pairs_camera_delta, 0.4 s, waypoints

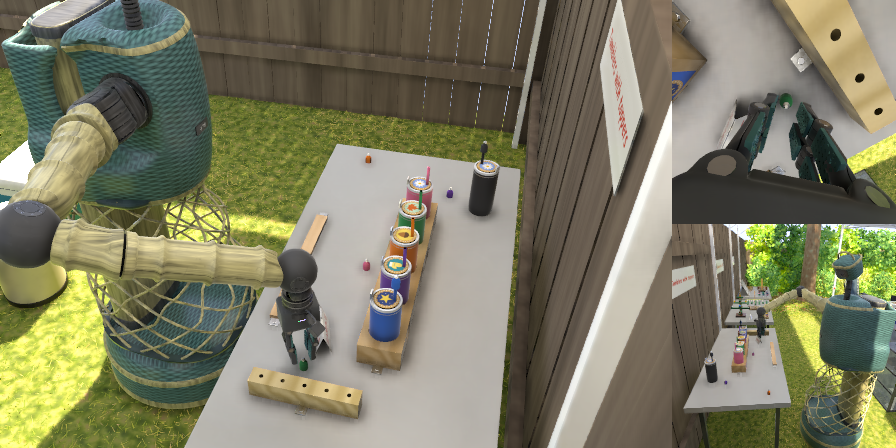R -77 271 1409, 1 78 63, -95 20 -23, 28. Base. Camera 1147, -1 -78 -63

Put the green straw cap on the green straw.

position x=+1 y=+23 z=+19 | base forward=+0 left=+0 turn_left=+0.0
